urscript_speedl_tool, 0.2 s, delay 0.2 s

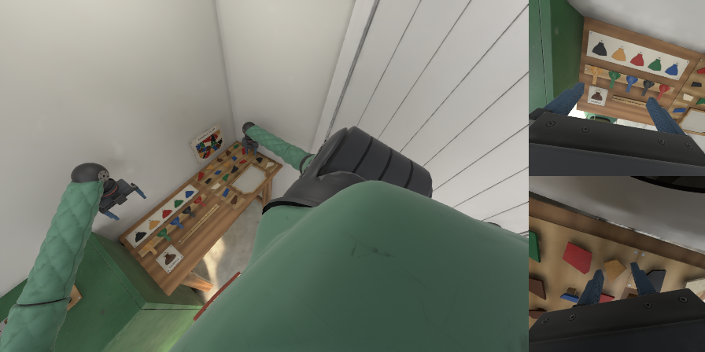R -89 898 885, 0 100 0, 99 0 -11, 48. L -560 666 344, 0 100 0, 57 0 82, 110. Base. Camera 929, 0 80 60, 100 0 0

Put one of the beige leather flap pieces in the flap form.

speedl(in_tool([0.001, -0.002, 0.005, 0.00, 0.00, 0.00]), a=5) # right
rq_move(143) # right
speedl(in_tool([0.000, 0.000, 0.000, 0.00, 0.00, 0.00]), a=5) # left
rq_move(0) # left
set_base([0.000, 0.000, 0.00])
